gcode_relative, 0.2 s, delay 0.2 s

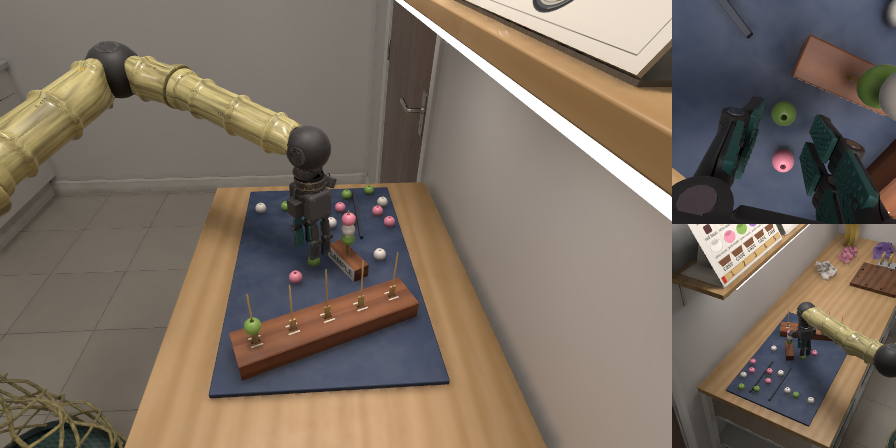R 509 -668 82, -1 0 -100, -56 -83 0, 46. Base. Camera -141 -918 647, 77 23 -59, 29 -96 0

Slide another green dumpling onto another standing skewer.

G91 G1 X0.4 Y-0.4 Z-1.6 A0.1 B0.3 C-0.2 S46.2
